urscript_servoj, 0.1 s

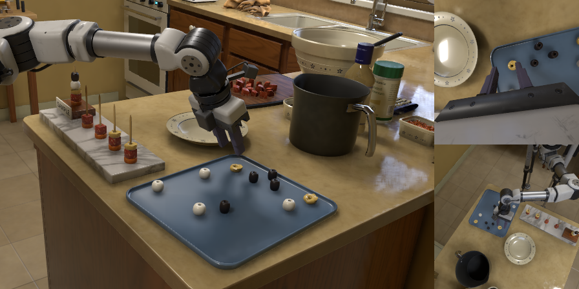R joints -40 105 83 104 98 82 -64, 812 -113 63, 45 -1 -89, -2 -100 0, 37. Torso joints 565. Camera 142 -720 466, 66 63 -41, 71 -70 7
servoj([-0.7066, 1.8246, 1.4410, 1.8106, 1.7152, 1.4260, -1.1223])
rq_move(170)
set_torso([0.565])

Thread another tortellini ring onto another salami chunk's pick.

servoj([-0.6817, 1.8099, 1.4613, 1.7952, 1.7457, 1.3993, -1.1162])
